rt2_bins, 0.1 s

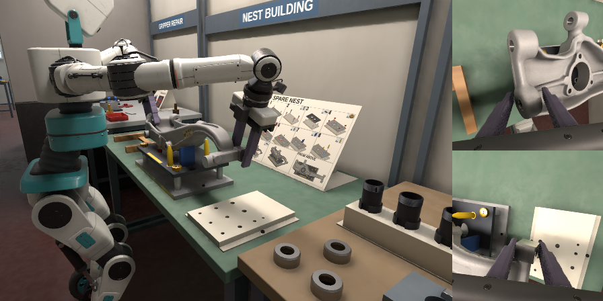R 452 -543 134, -5 35 -94, 15 -92 -35, 45. L 326 19 130, 8 -46 -88, 15 -87 47, 61. Base. Camera 109 -1202 384, 40 87 -30, 91 -41 0

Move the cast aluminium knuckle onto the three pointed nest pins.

0 128 128 128 128 128 128 168 128 128 128 128 128 128 97 128 128 128
